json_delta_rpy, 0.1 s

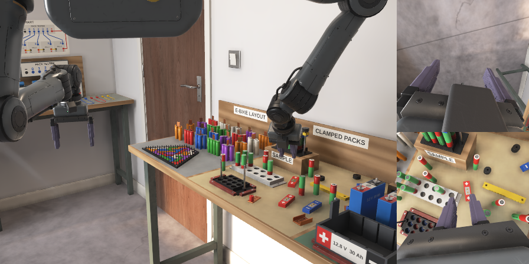R 170 -488 129, 46 -35 -82, -59 -81 1, 29. L 261 186 184, 0 0 -100, 0 -100 0, 94. Base. Camera -907 2 523, 95 -17 -27, -18 -98 -2

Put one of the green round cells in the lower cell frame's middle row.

{"right": {"position": {"x": 12.8, "y": 4.2, "z": -0.2}, "rotation": {"roll": 2.3, "pitch": 4.0, "yaw": 6.2}}}
